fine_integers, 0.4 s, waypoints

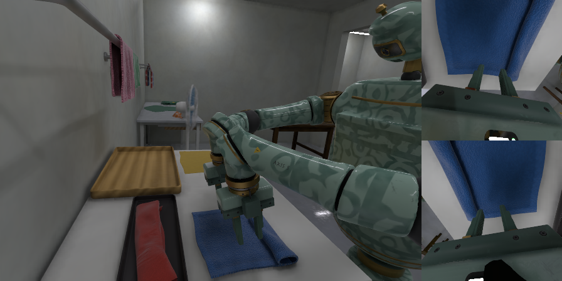R 501 -82 60, -20 -1 -98, 98 1 -20, 35. L 498 60 57, -21 1 -98, -98 -1 21, 35. Base. Camera 694 453 386, -23 -94 -26, -97 22 6
50082,-8173,6028,-21143,-21280,2206,3521,49843,6044,5744,21259,-21023,-2281,3452,0,0,0

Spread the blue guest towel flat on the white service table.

57212,-9023,4552,-21731,-21878,978,3521,57022,6880,4226,21886,-21618,-1092,3452,4,1,-1
